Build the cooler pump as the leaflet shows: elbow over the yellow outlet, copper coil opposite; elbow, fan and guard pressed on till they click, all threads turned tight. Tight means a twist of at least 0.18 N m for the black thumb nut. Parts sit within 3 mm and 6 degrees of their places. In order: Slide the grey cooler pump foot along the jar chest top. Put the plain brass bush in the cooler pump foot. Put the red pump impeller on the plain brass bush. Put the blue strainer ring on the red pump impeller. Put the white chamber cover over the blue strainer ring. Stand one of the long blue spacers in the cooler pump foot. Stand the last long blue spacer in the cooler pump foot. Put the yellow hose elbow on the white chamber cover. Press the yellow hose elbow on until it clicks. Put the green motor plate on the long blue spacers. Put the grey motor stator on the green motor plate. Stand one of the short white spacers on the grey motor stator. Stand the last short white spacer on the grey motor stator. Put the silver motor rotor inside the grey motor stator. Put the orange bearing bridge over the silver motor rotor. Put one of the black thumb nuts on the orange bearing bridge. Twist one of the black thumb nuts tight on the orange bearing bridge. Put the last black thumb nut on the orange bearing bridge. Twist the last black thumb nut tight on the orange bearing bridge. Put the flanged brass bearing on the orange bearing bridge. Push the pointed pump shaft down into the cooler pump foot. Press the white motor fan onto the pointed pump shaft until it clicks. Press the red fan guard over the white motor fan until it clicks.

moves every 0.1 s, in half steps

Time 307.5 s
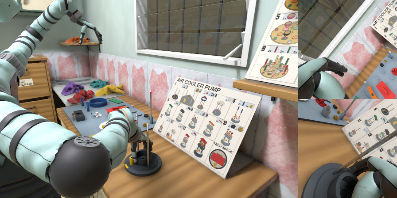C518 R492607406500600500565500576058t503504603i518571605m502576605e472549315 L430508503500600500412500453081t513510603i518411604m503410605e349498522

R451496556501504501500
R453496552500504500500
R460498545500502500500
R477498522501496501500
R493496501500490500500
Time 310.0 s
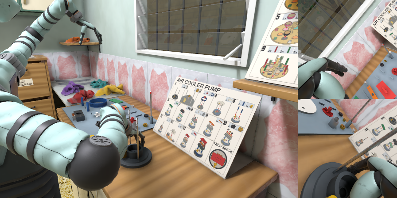C518 R484607415500600500564500577081t515483601i518588605m503590605e475554323 L430508503500600500411500453081t513510603i518411604m503410605e349498522

Rt499505502
hold
hold
Rt499503501
R499496499t500504501
R497478500
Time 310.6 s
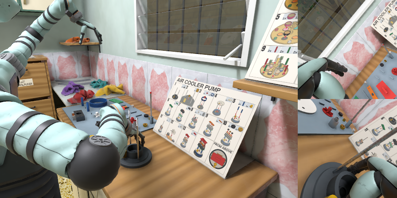C518 R484606415500600500564500577081t512489603i518588605m503590605e475554323 L430508503500600500411500453081t513510603i518411604m503410605e349498522

R497454500t500503501
R497430500
R497410500t500499500
R497402500
R499400499
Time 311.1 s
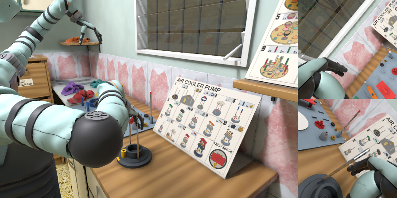C518 R484585415500600500564500577081t512490603i518588605m503589606e477542323 L430508503500600500411500453081t513510603i518411604m503410605e349498522

R499402499
R500404500
R499416499
R499432499
R497458500
